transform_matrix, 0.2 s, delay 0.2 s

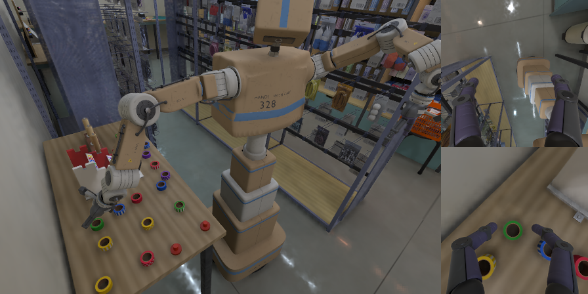R 59 -786 59, -40 -41 -82, -72 70 0, 61, tips 0 -39 146, 0 39 146. L 453 279 328, 0 0 -100, 0 -100 0, 126, tips 0 75 146, 0 -74 147. Base. Camera 706 -665 772, -68 43 -60, 50 86 5
right matrix: -0.570 -0.716 -0.403 0.059 -0.587 0.698 -0.411 -0.786 0.576 0.002 -0.818 0.059; gripper: 0.061; thumb: 0.000 -0.039 0.146; index: 0.000 0.039 0.146
left matrix: 1.000 0.000 -0.002 0.453 0.000 -1.000 0.002 0.279 -0.002 -0.002 -1.000 0.328; gripper: 0.126; thumb: 0.000 0.075 0.146; index: 0.000 -0.074 0.147
base: 0.000 0.000 0.000

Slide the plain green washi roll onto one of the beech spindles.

right matrix: -0.570 -0.717 -0.402 0.059 -0.587 0.698 -0.411 -0.786 0.575 0.001 -0.818 0.059; gripper: 0.045; thumb: 0.000 -0.031 0.146; index: 0.000 0.031 0.146
left matrix: 1.000 0.000 -0.001 0.453 0.000 -1.000 0.001 0.279 -0.001 -0.001 -1.000 0.328
